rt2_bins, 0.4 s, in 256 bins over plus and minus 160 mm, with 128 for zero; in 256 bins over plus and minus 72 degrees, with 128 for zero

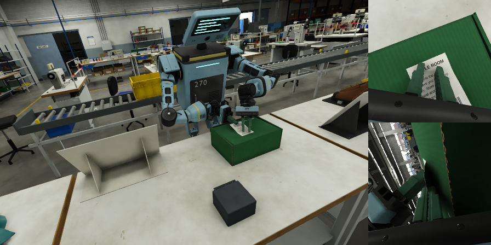R 466 -17 139, 97 12 -19, -20 0 -98, 0. L 552 -9 139, 41 -28 -87, -56 -83 0, 20. Base. Camera 1214 -535 636, -85 25 -46, 33 94 -12

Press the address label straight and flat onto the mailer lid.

0 128 128 128 128 128 128 254 128 128 128 128 128 128 210 128 128 128
